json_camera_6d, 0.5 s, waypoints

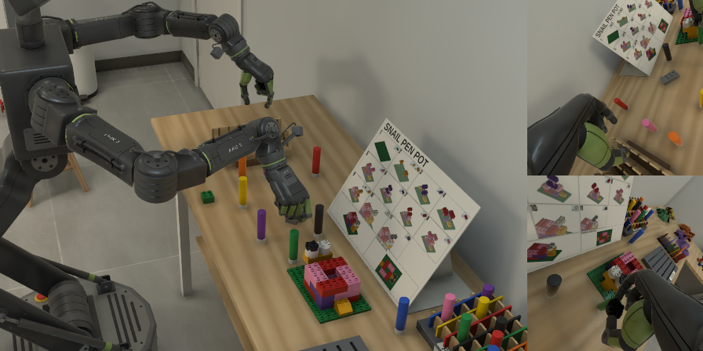R 66 100 1741, -7 80 60, 68 48 -55, 16, tips 18 24 107, 18 66 108, 7 44 63, -10 42 56, -22 41 51. L -17 -204 2018, -3 84 54, -95 -19 25, 27, tips 15 -18 124, 15 -75 125, 6 -44 74, -10 -40 66, -21 -39 59. Base. Camera 1143, 2 -84 -54
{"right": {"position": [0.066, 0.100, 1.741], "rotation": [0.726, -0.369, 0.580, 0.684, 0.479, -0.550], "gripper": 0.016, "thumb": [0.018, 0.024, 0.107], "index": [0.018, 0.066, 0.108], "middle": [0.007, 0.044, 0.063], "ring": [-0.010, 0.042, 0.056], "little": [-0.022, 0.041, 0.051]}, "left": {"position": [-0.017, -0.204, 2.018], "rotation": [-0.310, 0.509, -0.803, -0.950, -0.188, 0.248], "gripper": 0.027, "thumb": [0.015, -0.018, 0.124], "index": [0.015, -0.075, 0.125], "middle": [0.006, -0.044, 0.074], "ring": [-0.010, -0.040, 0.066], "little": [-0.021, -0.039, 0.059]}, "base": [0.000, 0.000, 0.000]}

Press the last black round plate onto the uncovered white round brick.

{"right": {"position": [0.141, 0.149, 1.699], "rotation": [0.844, -0.295, 0.447, 0.532, 0.555, -0.639], "gripper": 0.000, "thumb": [0.017, 0.032, 0.104], "index": [0.019, 0.055, 0.103], "middle": [0.007, 0.044, 0.063], "ring": [-0.010, 0.042, 0.056], "little": [-0.021, 0.041, 0.051]}, "left": {"position": [-0.017, -0.204, 2.018], "rotation": [-0.310, 0.509, -0.803, -0.950, -0.188, 0.248], "gripper": 0.027, "thumb": [0.015, -0.018, 0.124], "index": [0.015, -0.075, 0.125], "middle": [0.006, -0.044, 0.074], "ring": [-0.010, -0.040, 0.066], "little": [-0.021, -0.039, 0.059]}, "base": [0.000, 0.000, 0.000]}
